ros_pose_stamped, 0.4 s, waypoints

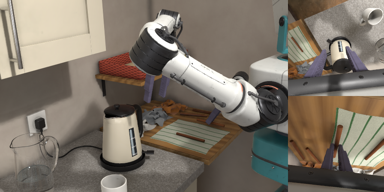R 535 -226 41, 52 9 -85, -17 98 0, 13. L 426 229 309, 26 0 -97, -1 100 0, 60. Base. Camera -338 956 672, 71 -63 -33, -67 -74 -4
right_pose: {position: {x: 0.5347, y: -0.2265, z: 0.0411}, orientation: {x: -0.084, y: 0.958, z: 0.023, w: 0.275}}
right_gripper: {position: 0.0134}
left_pose: {position: {x: 0.4255, y: 0.2293, z: 0.3090}, orientation: {x: -0.003, y: 0.991, z: -0.001, w: 0.131}}
left_gripper: {position: 0.0600}
base: {forward: 0.0000, left: 0.0000, turn_left: 0.000}

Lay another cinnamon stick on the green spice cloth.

right_pose: {position: {x: 0.5400, y: -0.1470, z: 0.0391}, orientation: {x: -0.085, y: 0.958, z: 0.023, w: 0.274}}
right_gripper: {position: 0.0109}
left_pose: {position: {x: 0.4256, y: 0.2294, z: 0.3089}, orientation: {x: -0.003, y: 0.991, z: -0.001, w: 0.131}}
base: {forward: -0.0002, left: 0.0001, turn_left: 0.000}
